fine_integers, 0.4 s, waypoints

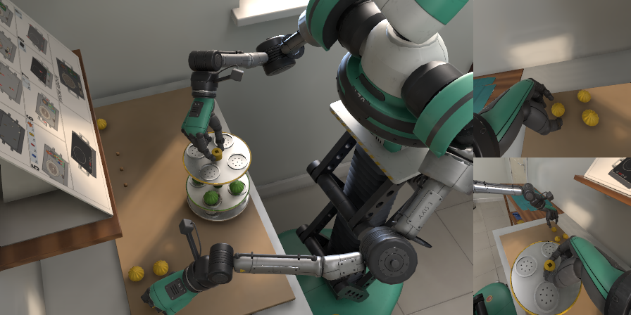R 398 -135 206, -21 37 -91, 86 50 0, 11, tips 15 28 124, 15 63 125, 7 45 63, -10 43 56, -22 42 50. L 640 80 70, 5 -42 -91, -99 -13 0, 28, tips 15 -17 124, 15 -76 126, 7 -44 74, -10 -41 66, -22 -39 59. Base. Camera 718 609 1152, -29 -57 -77, -89 45 0
39753,-13462,20564,-13702,-23801,-3021,1062,1538,2847,12436,1544,6295,12544,681,4523,6262,-995,4319,5582,-2189,4219,5044,64002,8035,7041,21159,-18638,4668,2781,1468,-1738,12420,1494,-7647,12553,669,-4389,7384,-1010,-4059,6589,-2178,-3903,5911,0,0,0

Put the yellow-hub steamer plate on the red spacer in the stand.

39719,-13440,19838,-14004,-23786,-2849,0,1719,4644,11928,1764,4606,12034,680,4526,6255,-1006,4340,5570,-2153,4220,5034,63986,8038,7055,21158,-18638,4671,2827,1483,-1743,12421,1499,-7666,12550,670,-4390,7394,-1013,-4064,6606,-2126,-3940,5835,-3,-5,0
